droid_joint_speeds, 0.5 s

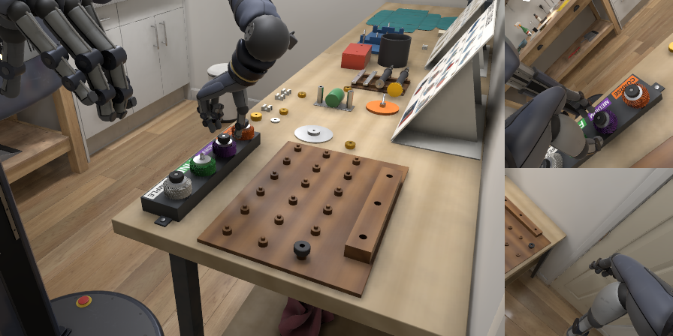R joints 98 70 -61 127 -97 97 -126, 439 -277 332, 0 0 -100, 100 0 0, 96, tips 15 -12 123, 21 106 124, 4 106 125, -13 107 122, -28 104 102. L joints 93 27 -106 90 118 -104 -137, 437 153 97, 0 0 -100, 95 -33 0, 40, tips 16 -19 124, 24 -75 126, 6 -75 125, -10 -41 63, -21 -39 58. Torso joints 713. Base. Camera 703 -587 472, -24 83 -51, 96 27 -1

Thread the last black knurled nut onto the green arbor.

[0.03, 0.00, -0.01, -0.01, 0.01, 0.01, 0.00, 0.00, 0.000, 0.000, 0.000, 0.000, 0.000, 0.000, 0.000, 0.000, 0.000, 0.000, 0.000, 0.000, 0.000, 0.000, 0.000, -0.06, -0.06, 0.08, -0.47, 0.44, 0.61, 1.13, 0.58, 0.000, 0.000, 0.000, 0.000, 0.000, 0.000, 0.000, 0.000, 0.000, 0.000, 0.000, 0.006, -0.001, 0.000, 0.003, -0.005, 0.000, 0.000, 0.000]
